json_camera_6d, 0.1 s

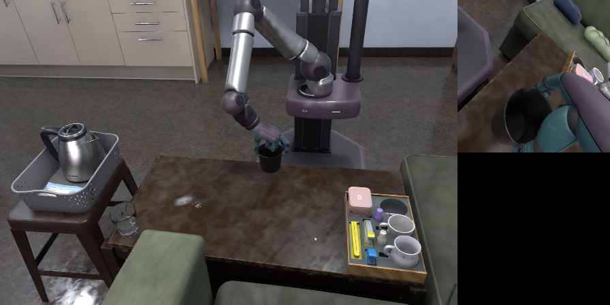R 146 -4 1313, 8 80 59, 99 -2 -12, 81, tips 15 -1 125, 23 96 126, 7 95 125, -10 41 58, -22 41 53. Base. Camera 908, -9 -80 -59
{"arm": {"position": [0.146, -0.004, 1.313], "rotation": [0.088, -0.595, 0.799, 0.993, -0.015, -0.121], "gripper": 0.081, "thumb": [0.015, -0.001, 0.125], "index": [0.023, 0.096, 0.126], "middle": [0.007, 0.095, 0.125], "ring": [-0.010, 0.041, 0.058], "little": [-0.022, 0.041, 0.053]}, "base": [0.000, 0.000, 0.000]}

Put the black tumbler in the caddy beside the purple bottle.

{"arm": {"position": [0.195, -0.014, 1.268], "rotation": [0.045, -0.595, 0.803, 0.995, -0.041, -0.086], "gripper": 0.066, "thumb": [0.015, 0.019, 0.126], "index": [0.023, 0.088, 0.127], "middle": [0.006, 0.084, 0.125], "ring": [-0.010, 0.042, 0.056], "little": [-0.022, 0.042, 0.051]}, "base": [0.000, 0.000, 0.000]}
